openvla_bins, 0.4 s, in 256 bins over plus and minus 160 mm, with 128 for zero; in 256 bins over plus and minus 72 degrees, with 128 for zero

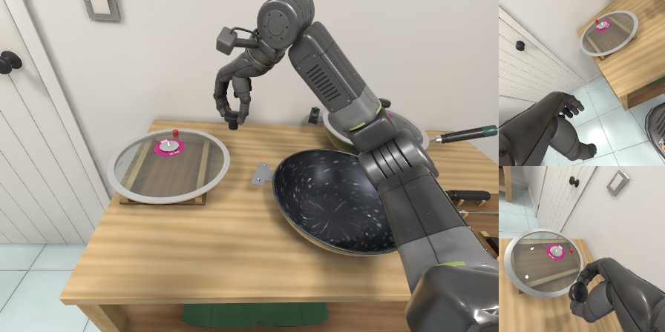R -36 -115 542, -5 79 61, -68 -48 56, 35, tips 16 21 124, 23 70 125, 6 71 125, -10 43 56, -22 42 51. L -404 111 232, -2 91 42, 18 41 -89, 67, tips 15 -6 124, 21 -88 126, 4 -87 125, -12 -88 122, -27 -87 110. Base. Head -30 33. Camera 461, 7 -77 -64

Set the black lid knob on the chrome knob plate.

59 125 143 130 121 122 53 128 128 128 128 128 128 128 128 128 128 128 128 128 128 128 128 128 128 128 128 128 177 128 128 128 128 128 128 128 128 128 128 128 128 128 128 128 128 128 128 128 128
